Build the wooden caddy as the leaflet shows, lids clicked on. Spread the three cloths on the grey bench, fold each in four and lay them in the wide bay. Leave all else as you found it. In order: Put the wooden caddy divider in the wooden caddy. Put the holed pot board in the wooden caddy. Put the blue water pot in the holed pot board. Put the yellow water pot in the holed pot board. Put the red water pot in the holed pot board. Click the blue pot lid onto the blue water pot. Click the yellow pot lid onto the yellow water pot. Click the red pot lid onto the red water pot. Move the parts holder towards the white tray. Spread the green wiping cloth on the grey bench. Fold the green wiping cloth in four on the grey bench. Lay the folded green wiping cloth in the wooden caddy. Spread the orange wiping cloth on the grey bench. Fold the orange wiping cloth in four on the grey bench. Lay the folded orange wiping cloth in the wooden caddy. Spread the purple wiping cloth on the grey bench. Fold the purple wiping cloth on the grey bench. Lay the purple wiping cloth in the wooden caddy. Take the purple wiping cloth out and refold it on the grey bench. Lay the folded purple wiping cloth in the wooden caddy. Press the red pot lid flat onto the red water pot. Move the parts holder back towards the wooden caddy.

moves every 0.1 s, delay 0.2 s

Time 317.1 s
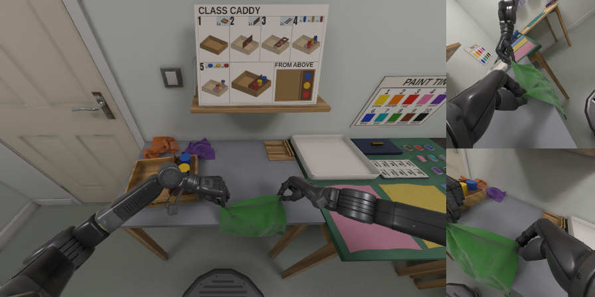C544 R552631325457590506483485597000t515539625i525549625m507549626r490543556l478542551e633563250 L497635321531595500405531498000t515460626i524450626m507452626r490457556l478458551e400611276 E500542

R500507519504500495500 L501506518500496502500
R500507520504500495500 L500507518500496502500
R500508519503500495500 L500506518500496501500
R500508519503500495500 L500506517500496501500
R500507519504500495500e493513511 L500506517501496502500
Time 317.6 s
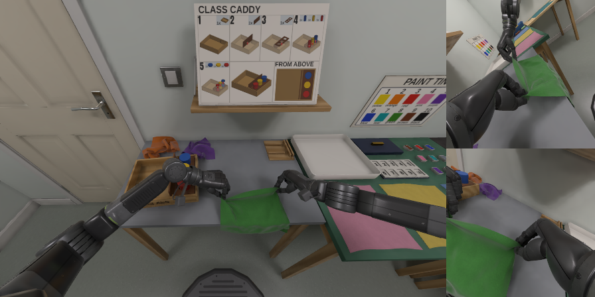C544 R553636336465593512482480596000t515539625i525549625m507549626r490543556l478542551e630566259 L498639331528596502404528492000t515460626i524450626m507452626r490457556l478458551e404612279 E500542

R500508519504500495500e493516509 L500506517501496502500
R500508518503500495500e493516508 L500505517500496501500
R500506518503500495500e493514508 L500504517500496501500
R500504518504500496500e493513507 L500503517500496501500
R500503518504500496500e492511509 L500503517500496500500
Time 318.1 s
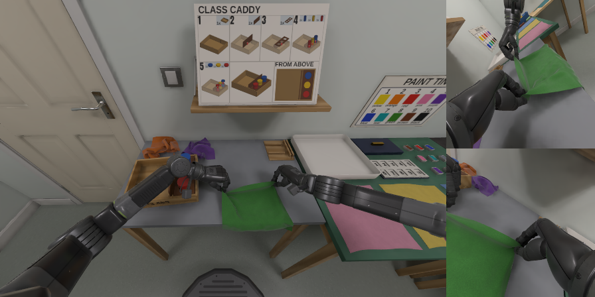C544 R553641346473595517480477595000t515539625i525549625m507549626r490543556l478542551e626572265 L498642340526597504405526485000t515460626i524450626m507452626r490457556l478458551e408611283 E500542

R500503518504500496500 L500502517500496500500
R499502518503500496500 L500501517501497500500
R499502517503500497500 L500501516501497500500
R500502517503500497500e493511506 L500501515500497500500
R500502516503500497500 L500501515500496500500
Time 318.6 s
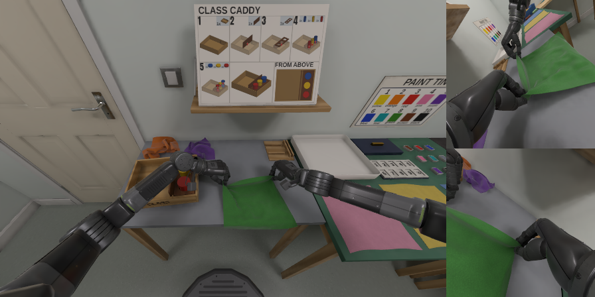C544 R554643356480595523477473594000t515539625i524549625m507549626r490543556l478542551e623577270 L499644349525597506406525479000t515460626i524450626m507452626r490457556l478458551e412611286 E500542

R500502515503500497500 L500501515
R499500515504500497500 L501501514501497500500
R500501515503500497500 L500501513501497500500
R500502514502500497500e492510505 L500501512500497500500
R499501513502500497500 L500500512500497500500
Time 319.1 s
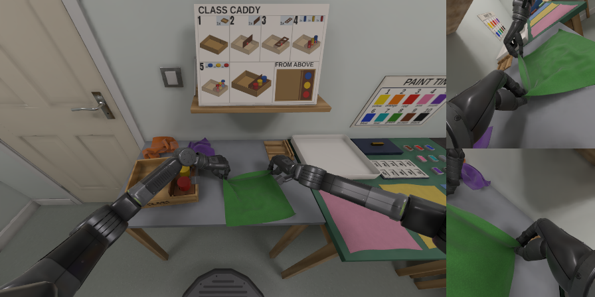C544 R554645364484595527476470592000t515539625i524549625m507549626r490543556l478542551e619581273 L499645356524597507407525474000t515460626i524450626m507452626r490457556l478458551e417610289 E500542

R499502511503500498500 L500500512501497500500
R500500511503500498500 L499501511
R500501510502500498500 L499501510500498500500
R499500510502500498500 L500500509500498500500
R499500509502500498500 L500499508501498500500
